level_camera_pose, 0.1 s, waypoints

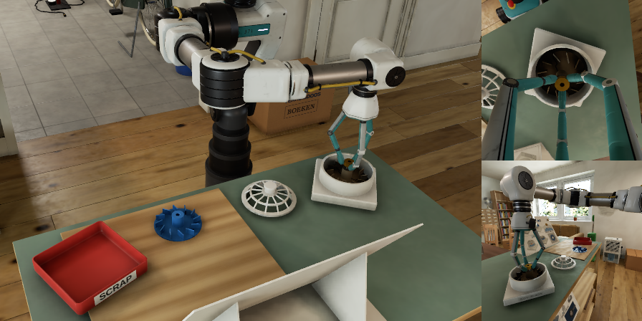R 324 742 1069, 1 100 0, 91 -1 -41, 21, tips 0 -16 199, 16 8 199, -14 10 199. Camera 826, 3 58 82, 100 -6 0
R581686517501600500591499459021t500500500i500500500m500500500

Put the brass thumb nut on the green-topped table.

R581685517500600499600500494008t500519493i476487490m522486490
